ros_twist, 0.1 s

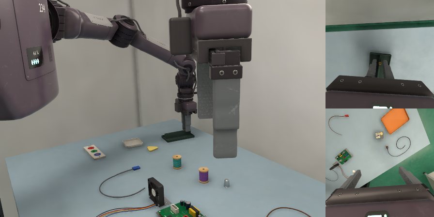R 439 -316 1161, 0 0 -100, 0 -100 0, 110. L 473 602 837, 0 0 -100, 39 -92 0, 18. Base. Camera 387 -634 1269, -1 96 -27, 100 0 -5

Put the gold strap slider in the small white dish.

right_twist: {linear: {x: 0.000, y: 0.000, z: 0.000}, angular: {x: 0.00, y: 0.00, z: 0.00}}
right_gripper: {position: 0.110}
left_twist: {linear: {x: 0.000, y: 0.000, z: 0.000}, angular: {x: 0.00, y: 0.00, z: 0.00}}
left_gripper: {position: 0.011}
cmd_vel: {linear: {x: 0.000, y: 0.000}, angular: {z: 0.00}}
